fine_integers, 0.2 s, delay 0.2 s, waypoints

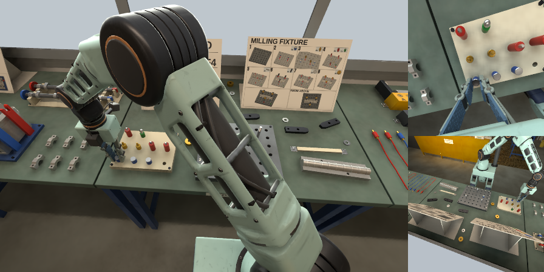R 355 470 49, 0 1 -100, -1 -100 -1, 19. Base. Camera -4 140 625, 63 4 -77, 6 -100 0
35499,46959,4871,-31291,118,-67,1871,0,0,0

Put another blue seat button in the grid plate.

36673,44023,10871,-31419,4,5,898,16,36,-4
